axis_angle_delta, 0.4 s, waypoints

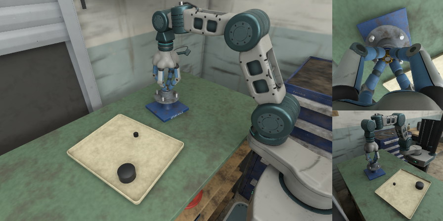R 649 -14 130, 0 0 -100, -32 95 0, 19, tips 0 -20 157, 18 0 157, 0 19 158, -18 0 157. Base. Camera 157 502 525, 56 -58 -60, -73 -68 -2

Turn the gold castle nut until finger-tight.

position: 0.0 0.0 0.1; rotation: 0.00 0.00 -1.00 50.8; gripper: 0.5; thumb: 0.0 1.3 -0.7; index: -2.1 0.0 -1.2; middle: 0.0 -2.2 -1.3; ring: 1.9 0.0 -1.0
base: 0.0 0.0 0.0
